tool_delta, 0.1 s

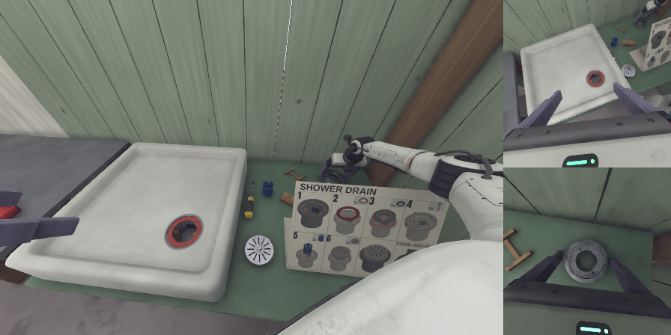R 416 590 602, 4 93 37, 99 0 -10, 118. L -325 216 141, 20 81 55, 94 1 -34, 128. Base. Head -25 42. Camera 621, 0 67 74, 100 0 0

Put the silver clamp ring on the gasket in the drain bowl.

R500500500500500500465 B500500500 E501500
